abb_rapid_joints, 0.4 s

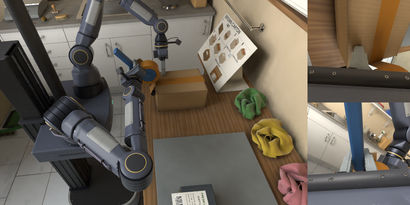R joints 43 78 73 133 -38 0 -93, 308 99 1099, 0 100 0, 79 0 61, 22. L joints 7 28 7 102 2 50 -3, 459 151 997, 0 -42 -91, -2 -91 42, 0. Torso joints 562. Base. Camera 351 -725 1657, 4 71 -71, 99 -10 -5
T_ROB_R: MoveAbsJ [42.7,78.5,73.3,133.4,-37.8,0.2,-93.2], vmax, fine, tool0;
T_ROB_R: g_MoveTo 21.9;
T_ROB_L: MoveAbsJ [7.0,28.4,6.8,101.9,2.4,50.1,-3.5], vmax, fine, tool0;
T_ROB_L: g_MoveTo 0.0;
Set_torso [561.9];
Set_base [0.0,0.0,0.0];

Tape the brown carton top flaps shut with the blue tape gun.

T_ROB_R: MoveAbsJ [41.1,74.5,69.9,139.2,-39.5,-8.0,-95.1], vmax, fine, tool0;
T_ROB_R: g_MoveTo 0.0;
T_ROB_L: MoveAbsJ [6.9,29.2,6.6,102.2,2.0,49.2,-3.3], vmax, fine, tool0;
T_ROB_L: g_MoveTo 0.2;
